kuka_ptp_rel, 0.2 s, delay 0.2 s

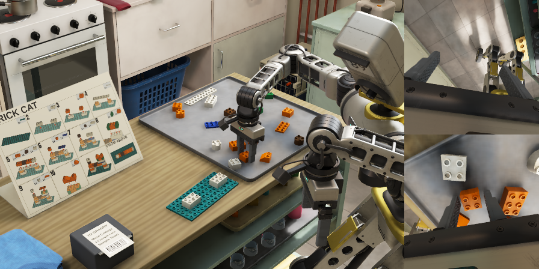R joints 84 70 -90 125 -95 87 24, 351 -271 21, 0 0 -100, 52 -85 0, 44. L joints 5 121 19 105 127 -102 23, 319 377 283, 0 0 -100, 0 -100 0, 110. Torso joints 306. Base. Camera 631 1316 1081, -7 -85 -52, -100 9 0

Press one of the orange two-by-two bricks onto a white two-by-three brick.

R: PTP_REL {A1 0.26, A2 0.02, A3 0.20, A4 0.03, A5 0.36, A6 0.33, A7 -0.01}
R: GRIP(0.0)
